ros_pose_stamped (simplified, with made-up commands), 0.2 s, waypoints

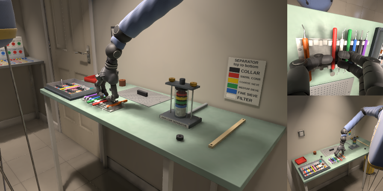R 569 -315 888, 18 25 -95, 57 76 31, 13, tips 0 -18 158, 15 17 160, -15 17 159. Base. Camera -481 -652 1267, 94 12 -32, 13 -99 0
pose: {position: {x: 0.5689, y: -0.3148, z: 0.8876}, orientation: {x: 0.311, y: 0.937, z: 0.150, w: 0.047}}
gripper: {position: 0.0127}
thumb: {thumb_x: 0.0000, thumb_y: -0.0184, thumb_z: 0.1581}
index: {index_x: 0.0152, index_y: 0.0169, index_z: 0.1598}
middle: {middle_x: -0.0152, middle_y: 0.0167, middle_z: 0.1595}
base: {forward: 0.0000, left: 0.0000, turn_left: 0.000}

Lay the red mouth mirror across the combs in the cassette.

pose: {position: {x: 0.5688, y: -0.3134, z: 0.8760}, orientation: {x: 0.311, y: 0.937, z: 0.150, w: 0.048}}
gripper: {position: 0.0122}
thumb: {thumb_x: 0.0000, thumb_y: -0.0181, thumb_z: 0.1581}
index: {index_x: 0.0152, index_y: 0.0166, index_z: 0.1596}
middle: {middle_x: -0.0152, middle_y: 0.0168, middle_z: 0.1594}
base: {forward: 0.0001, left: 0.0001, turn_left: 0.000}
